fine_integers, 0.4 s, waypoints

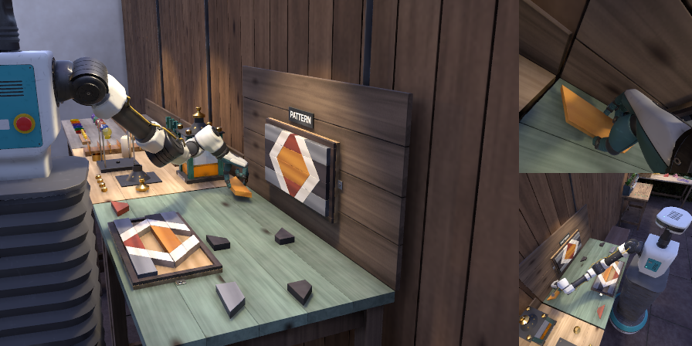R 435 -671 48, 1 -3 -100, 4 -100 3, 29, tips 15 14 124, 14 72 125, 6 44 70, -10 40 61, -21 40 55. Base. Camera -1421 -261 622, 93 -25 -27, -26 -97 -1
43510,-67059,4815,31089,689,103,2930,1490,1355,12447,1448,7203,12513,615,4367,6958,-997,4021,6108,-2073,3976,5496,0,0,0

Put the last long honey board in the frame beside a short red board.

44181,-62745,6660,31088,1126,119,1424,1692,3572,12021,1832,5020,11929,619,4368,6523,-996,4068,5786,-2081,3973,5282,-10,9,1
